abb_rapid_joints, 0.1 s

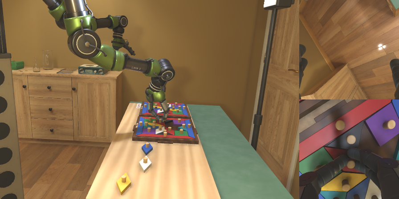R joints 20 4 75 29 -89 47, 488 -318 49, 24 -13 -96, 25 -95 19, 3, tips 0 -10 145, 12 6 146, -12 14 146. L joints 0 37 61 0 -110 0, 728 221 255, 48 0 -88, -88 0 -48, 126, tips 0 75 145, 12 -74 147, -12 -74 147. Torso joints 831. Base. Camera -350 -1049 427, 70 67 -25, 70 -71 4
T_ROB_R: MoveAbsJ [20.3,4.1,74.9,29.4,-89.2,46.9], vmax, fine, tool0;
T_ROB_R: g_MoveTo 2.7;
T_ROB_R: Set_thumb [0.0,-9.9,145.1];
T_ROB_R: Set_index [11.5,6.3,146.0];
T_ROB_R: Set_middle [-11.5,13.7,146.5];
T_ROB_L: MoveAbsJ [0.0,36.9,61.4,0.0,-109.5,0.0], vmax, fine, tool0;
T_ROB_L: g_MoveTo 126.1;
T_ROB_L: Set_thumb [0.0,75.2,145.4];
T_ROB_L: Set_index [11.5,-74.1,146.5];
T_ROB_L: Set_middle [-11.5,-74.1,146.5];
Set_torso [830.9];
Set_base [0.0,0.0,0.0];

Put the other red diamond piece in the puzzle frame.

T_ROB_R: g_MoveTo 0.0;
T_ROB_R: Set_thumb [0.0,-7.5,144.2];
T_ROB_R: Set_index [11.5,5.5,145.7];
T_ROB_R: Set_middle [-11.5,9.7,145.1];
T_ROB_L: MoveAbsJ [0.0,36.8,61.5,0.0,-109.6,0.0], vmax, fine, tool0;
Set_base [-0.1,0.0,0.0];
